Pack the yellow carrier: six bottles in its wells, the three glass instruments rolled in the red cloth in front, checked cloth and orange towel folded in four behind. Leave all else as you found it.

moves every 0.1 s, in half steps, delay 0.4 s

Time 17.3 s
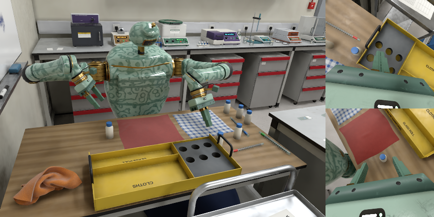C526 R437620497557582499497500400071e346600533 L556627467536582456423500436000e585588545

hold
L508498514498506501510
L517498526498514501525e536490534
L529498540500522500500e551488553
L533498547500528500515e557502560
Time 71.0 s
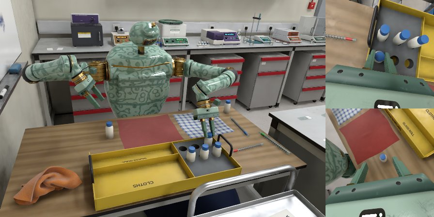C526 R437620497557582498497500400071e346600533 L561644474518582445405500469026e599600560

hold
L500500500
L500500500502498499511
hold
L501500502500500500500
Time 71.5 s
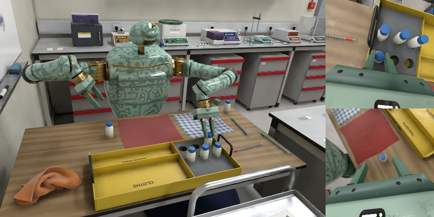C526 R437620497557582499497500400071e346600533 L561644474518582445405500469026e599600560

L501498502
hold
hold
hold
L497478503
L496454507500500500503
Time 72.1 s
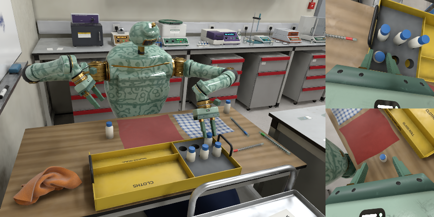C526 R437620497557582499497500400071e346600533 L561645474518582446405500469037e599600560

L498434515
L507430527
L524448545500504500500
L540474560500508500500
L549490568500508500500
